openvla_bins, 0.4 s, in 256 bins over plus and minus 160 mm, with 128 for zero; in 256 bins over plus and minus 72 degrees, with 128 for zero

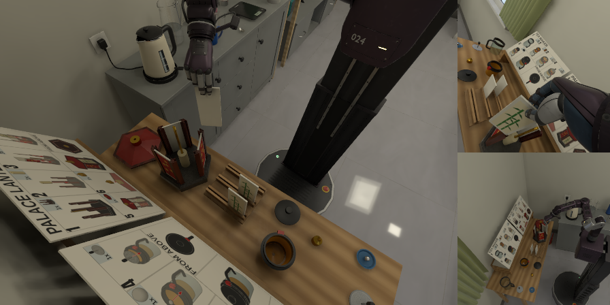R -56 -161 560, -2 66 75, -6 75 -66, 0, tips 13 32 104, 19 44 105, 5 44 105, -9 36 47, -18 35 43. Base. Camera 732, 1 -54 -84

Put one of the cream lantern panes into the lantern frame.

92 122 134 128 148 160 0 128 128 128 128 128 128 128 128 128 128 128 128 128 128 128 128 128 128
